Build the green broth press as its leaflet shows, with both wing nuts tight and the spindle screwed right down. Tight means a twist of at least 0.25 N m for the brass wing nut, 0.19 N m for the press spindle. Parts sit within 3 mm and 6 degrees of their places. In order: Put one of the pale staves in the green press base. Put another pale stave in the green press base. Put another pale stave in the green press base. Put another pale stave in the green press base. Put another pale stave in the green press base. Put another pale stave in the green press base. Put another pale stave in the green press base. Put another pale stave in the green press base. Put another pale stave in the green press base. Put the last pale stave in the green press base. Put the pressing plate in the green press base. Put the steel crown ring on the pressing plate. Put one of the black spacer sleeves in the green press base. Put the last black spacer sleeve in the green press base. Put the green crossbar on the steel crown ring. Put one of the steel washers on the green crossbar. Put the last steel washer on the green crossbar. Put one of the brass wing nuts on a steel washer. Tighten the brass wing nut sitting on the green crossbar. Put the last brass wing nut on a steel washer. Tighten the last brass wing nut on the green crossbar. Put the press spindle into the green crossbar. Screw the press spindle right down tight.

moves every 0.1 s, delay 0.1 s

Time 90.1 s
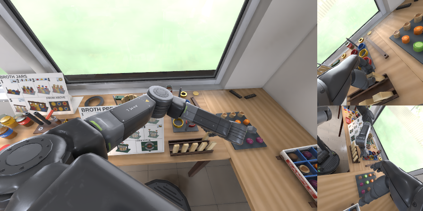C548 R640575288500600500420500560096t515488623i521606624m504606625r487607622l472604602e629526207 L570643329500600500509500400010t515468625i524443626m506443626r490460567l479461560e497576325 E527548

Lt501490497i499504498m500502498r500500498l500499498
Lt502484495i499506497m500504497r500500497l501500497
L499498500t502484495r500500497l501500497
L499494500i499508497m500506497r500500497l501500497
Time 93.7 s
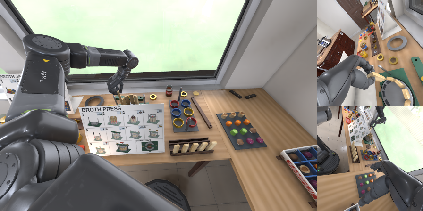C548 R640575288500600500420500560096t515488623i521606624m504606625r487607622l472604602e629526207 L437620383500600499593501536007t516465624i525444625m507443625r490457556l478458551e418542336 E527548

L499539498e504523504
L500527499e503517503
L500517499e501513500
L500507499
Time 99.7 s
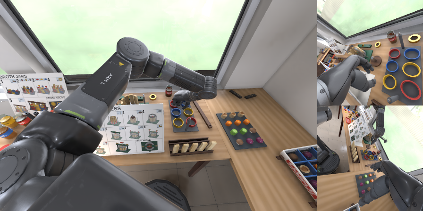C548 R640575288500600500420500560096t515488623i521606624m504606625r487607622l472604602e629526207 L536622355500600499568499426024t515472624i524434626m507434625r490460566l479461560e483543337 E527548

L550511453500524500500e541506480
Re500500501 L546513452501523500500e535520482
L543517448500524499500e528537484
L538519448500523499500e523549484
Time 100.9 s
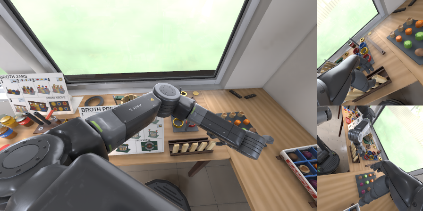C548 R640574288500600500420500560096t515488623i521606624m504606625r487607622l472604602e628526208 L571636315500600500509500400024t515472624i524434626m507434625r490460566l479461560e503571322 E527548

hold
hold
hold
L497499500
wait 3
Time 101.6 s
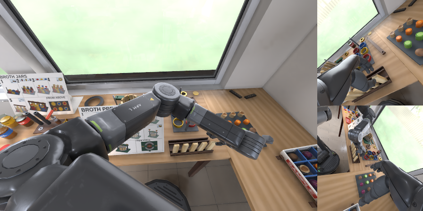C548 R640574288500600500420500560096t515488623i521606624m504606625r487607622l472604602e628526208 L571636315500600500509500400024t515472624i524434626m507434625r490460566l479461560e503571323 E527548

L499503498
L499508497e501512495
L499513497e499520493
L499516498e498524492
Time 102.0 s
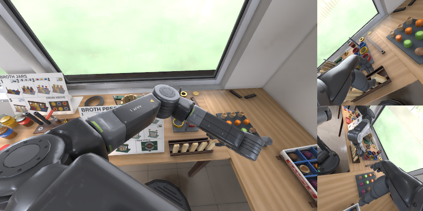C548 R640575288500600500420500560096t515488623i521606624m504606625r487607622l472604602e628526208 L571639315500600500509500400024t515472624i524434626m507434625r490460566l479461560e502575322 E527548

L498514499e498520493
L498510499500500500500t500498500i500503500m500502500e499515494
L498504500t500496500i500506500m500504500
L499501500t500496500m500504500
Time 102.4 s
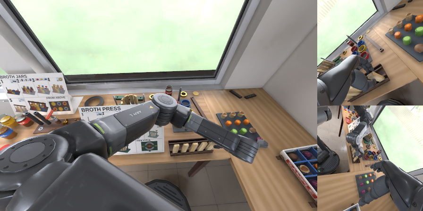C548 R640575288500600500420500560096t515488623i521606624m504606625r487607622l472604602e628526208 L571643314500600500509500400020t515471624i524436626m507436625r490460566l479461560e501581320 E527548

Lt500496500i500506499m500504500
Lt500497500i500506499m500504500
Lt500497500i500505500m500504500
Lt500499500i500502500m500505500
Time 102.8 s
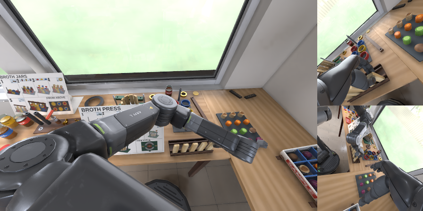C548 R640575288500600500420500560096t515488623i521606624m504606625r487607622l472604602e628526208 L571643315500600500509500400011t515467624i524443625m507441625r490460566l479461560e501582320 E527548

Lt500501500i500498500m500505500
Lt500498500i499501500m499500500
Lt500492498i499504499m499501499r500500499l500500499
Lt501486496i499507498m499503498r500500497l500500497
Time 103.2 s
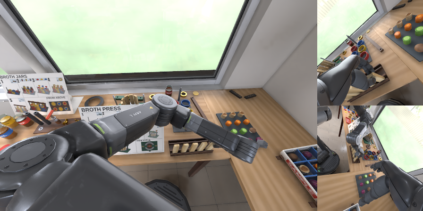C548 R640575288500600500420500560096t515488623i521606624m504606625r487607622l472604602e629526208 L571643315500600500509500400010t515467625i524443626m506443625r490460566l479461560e501582320 E527548

Lt501485495i499508497m500506497l501500497
Lr500500497
L498494499m500507497r500500497l501499497
L498488499e500501500
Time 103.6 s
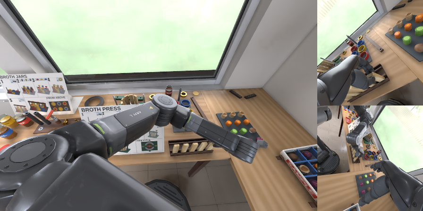C548 R640575288500600500420500560096t515488623i521606624m504606625r487607622l472604602e628526208 L571643314500600500509500400008t515466624i524444625m507443625r490460562l479461556e501581320 E527548

L499479500r500500497l500500498
L497472503500501500500r500500497l500500498
L492464516500505500500
L484460532500510500500
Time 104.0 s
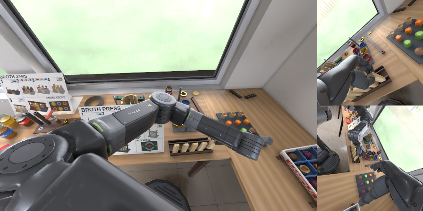C548 R640574288500600500420500560096t515488623i521606624m504606625r487607622l472604602e628526208 L570633317500600500506500400007t515466624i524444625m507443625r490460559l479460553e499578323 E527548

L478456545500514500500r500499498l500499498
L475455550500516500500e457467534
L475455551500517500500e454466530
L475455552500517500500r499499499l500499499e450467526
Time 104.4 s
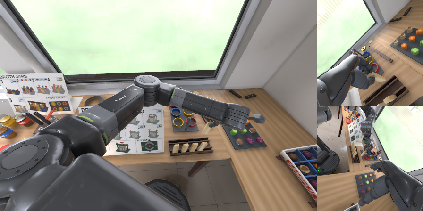C548 R640575288500600500420500560096t515488623i521606624m504606625r487607622l472604602e629526207 L562616335500600500486500401007t515466624i524444625m507443625r491459557l479459551e483566336 E527548

L473458550499517500500e450474520
L469459549500517500500e449484515
L462464545500517500500t502486496r500498500e445488511
L456469542500517500500e442489507
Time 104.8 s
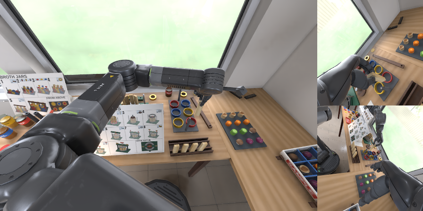C548 R640575288500600500420500560096t515488623i521606624m504606625r487607622l472604602e629526207 L550601355500600500463500407007t515466624i524444625m507443625r490458556l478458551e462558343 E527548

L448474539500517500500e436488503
L442478536500517499500
L438481534500517500500
L437483532500517500500
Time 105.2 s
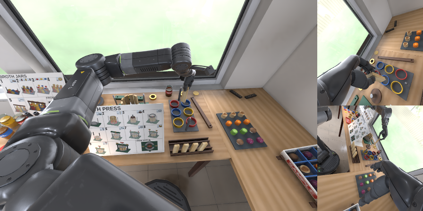C548 R640574288500600500420500560096t515488623i521606624m504606625r487607622l472604602e629526207 L529591369500600500443500418007t515466624i524444625m507443625r490457556l478458551e436554342 E527548

L436488530500517500500
L434493528500516500500e446499480
L433498526500517500500e449499477
L432503523500517500500e456500477
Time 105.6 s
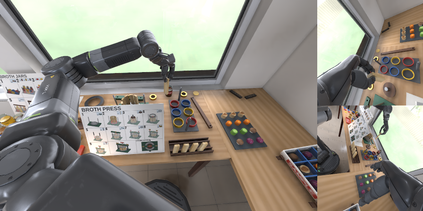C548 R640575288500600500420500560096t515488623i521606624m504606625r487607622l472604602e629526207 L504588381500600500426500433007t515466624i524444625m507443625r490457556l478458551e414555334 E527548

L432509521500517500500e459504475
L432513519500517500500
L436517517500516500500
L443521514500514500500
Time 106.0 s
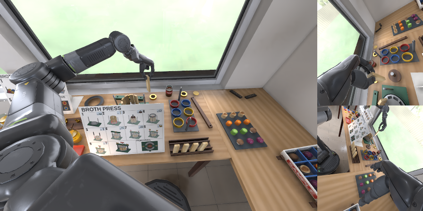C548 R640574288500600500420500560096t515488623i521606624m504606625r487607622l472604602e629526207 L478593389500600500413500451007t515466624i524444625m507443625r490457556l478458551e401556325 E527548

L456526511500511500500
L467533508500508501500
L482540504500505501500
L491545502
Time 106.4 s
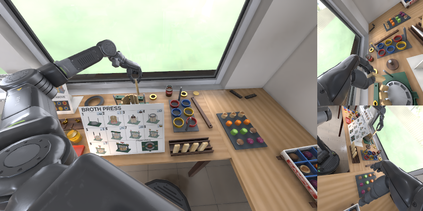C548 R640574288500600500420500560096t515488623i521606624m504606625r487607622l472604602e630526207 L464606392500600499407500462007t515466624i524444625m507443625r490457556l478458551e397559322 E527548

L498547500501501500500
L499547499e503510501
L500543499
L499537499
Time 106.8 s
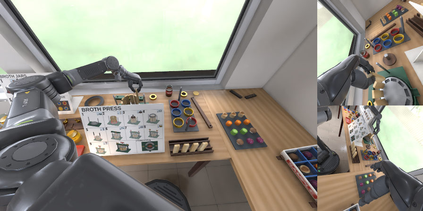C548 R640574288500600500420500560096t515488623i521606624m504606625r487607622l472604602e630526207 L463625393500600500407500463007t515466624i524444625m507443625r490457556l478458551e399564322 E527548

L500527499500500500500
L500517499
L500507499
hold
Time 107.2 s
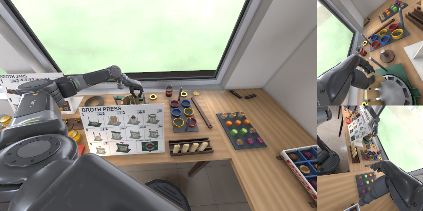C548 R640575288500600500420500560096t515488623i521606624m504606625r487607622l472604602e630526207 L463633393500600500407500463007t515466624i524444625m507443625r490457556l478458551e400567323 E527548

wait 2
L500499499
L501499499
L501499498
L501499498
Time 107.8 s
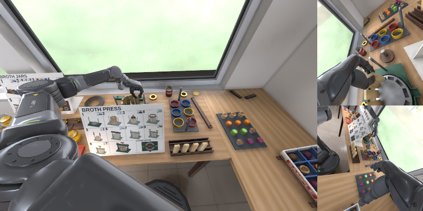C548 R640575288500600500420500560096t515488623i521606624m504606625r487607622l472604602e630526207 L464633392500600500407500463007t515466624i524444625m507443625r490457556l478458551e400567323 E527548

hold
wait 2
L500500500500499500500
L501502500500498500500
L501504499501497500500
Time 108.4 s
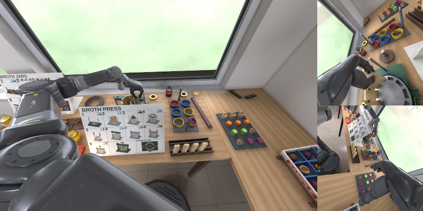C548 R640575288500600500420500560096t515488623i521606624m504606625r487607622l472604602e630526207 L464634393500600500408500462007t515466624i524444625m507443625r490457556l478458551e400567323 E527548

L501505499
L500505499
L500505499500499500500
L500505499
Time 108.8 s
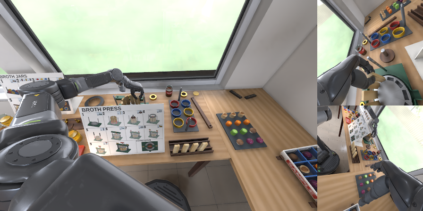C548 R640575288500600500420500560096t515488623i521606624m504606625r487607622l472604602e630526207 L464636392500600500408500460007t515466624i524444625m507443625r490457556l478458551e400568323 E527548

L500505500
L500505500
L499504499
L499504499
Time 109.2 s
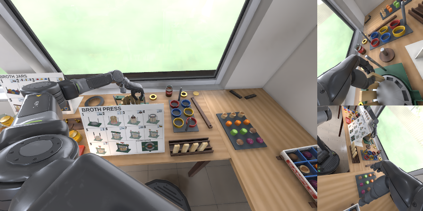C548 R640575288500600500420500560096t515488623i521606624m504606625r487607622l472604602e629526207 L464639392500600500409500459007t515466624i524444625m507443625r490457556l478458551e401569323 E527548

L499503499
L500502499
hold
hold
hold
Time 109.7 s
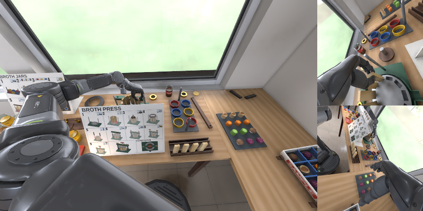C548 R640575288500600500420500560096t515488623i521606624m504606625r487607622l472604602e629526207 L464640392500600501409500459008t515466624i524444625m507443625r490457556l478458551e401569323 E527548

Lt501493498i499504499m499504498
Lt501500500i500501500m500501500
Lt500501500i500499500m500499500
Lt500501500i500498500m500498500
Lt500501500i500497500m500497500
Lt500502500i500497500m500497500
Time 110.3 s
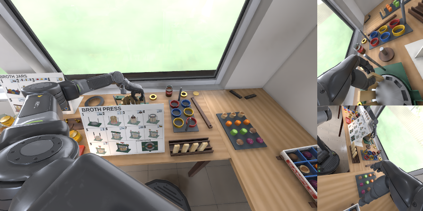C548 R640575288500600500420500560096t515488623i521606624m504606625r487607622l472604602e630526207 L464640392500600500409500459012t515468625i524441626m507441625r490457556l478458551e401569323 E527548

Lt500505500i500493500m500494500r500501502l500501503
Lt500503500r500503504
Lr500502506l501502506
Lr500501503
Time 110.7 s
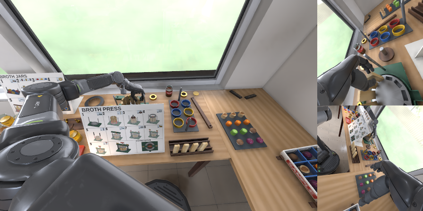C548 R640575288500600500420500560096t515488623i521606624m504606625r487607622l472604602e630526207 L464640392500600500409500459022t515472625i524435626m507435625r490460560l478460554e401569323 E527548

L500495500r500500502l500500503
L500488500r500500502l500500502
L499474500l500500502
L500458499r500500502
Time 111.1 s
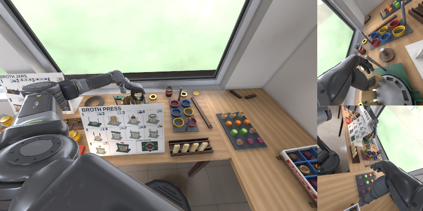C548 R640575288500600500420500560096t515488623i521606624m504606625r487607622l472604602e630526207 L464636392500600501409500459022t515472625i524435626m507435625r490460564l478461558e400568323 E527548

L505450497500499500500r500500502
L514451494500496500500r500500502e495482499
L528458489500492500500t500501500i499499500m500499500
L543468484500487500500
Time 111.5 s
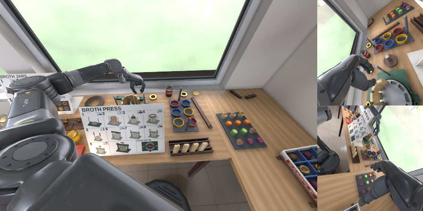C548 R640575288500600500420500560096t515488623i521606624m504606625r487607622l472604602e630526207 L469618391500600501411500455022t515472625i524434626m507435625r490460566l478461559e398562322 E527548

L555479479499484500500
L561486476499482500500
L564492473500481500500
L564496470500480500500
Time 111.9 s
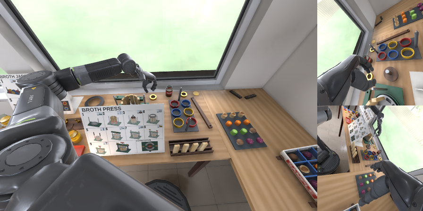C548 R640575288500600500420500560096t515488623i521606624m504606625r487607622l472604602e629526207 L492612382499600500424499435024t515473625i523434626m507434625r490460566l478461559e406562328 E527548

L562502468500480500500e542506524
L559507465500480500500
L556511462501480499500
L548513458500480499500
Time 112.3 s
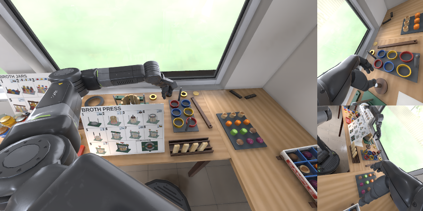C548 R640575288500600500420500560096t515488623i521606624m504606625r487607622l472604602e629526207 L516614369499600500444499417024t515473625i523434626m507434625r490460566l478461559e424565337 E527548

L538516453500480499500
L525518448500480500500
L512520443500480500500e539521501
L501522439500480500500e534524497
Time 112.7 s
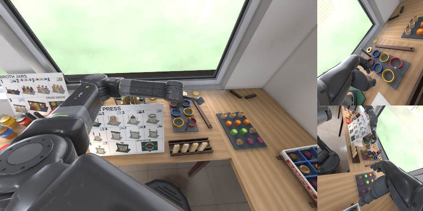C548 R640575288500600500420500560096t515488623i521606624m504606625r487607622l472604602e629526207 L528621349499600500468500405024t515473625i523434626m507434625r490460566l478461559e441574340 E527548

L493523437500480500500e532528493
L489524434500480500500e534533489
L489523436500481500500e537524491
L491521442499483500500e543502497
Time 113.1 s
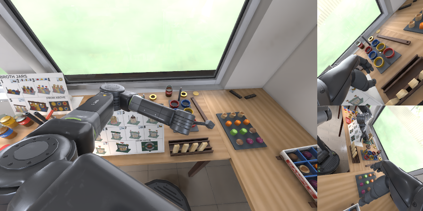C548 R640575288500600500420500560096t515488623i521606624m504606625r487607622l472604602e629526207 L525630324500600500494500400024t515473625i523434626m507434625r490460566l478461559e454585337 E527548

L492516456499487501500e542483502
L493510472500491501500e533480503
L494506485500495501500e520487501
L496503493e510494501
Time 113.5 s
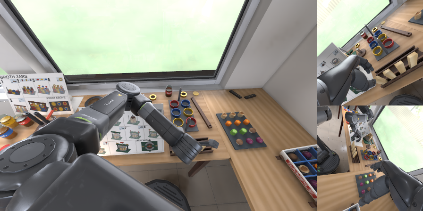C548 R640575288500600500420500560096t515488623i521606624m504606625r487607622l472604602e629526208 L523635311500600501508501400024t515473625i523434626m507434625r490460566l478461559e467580337 E527548

hold
hold
hold
L499503500e502498500
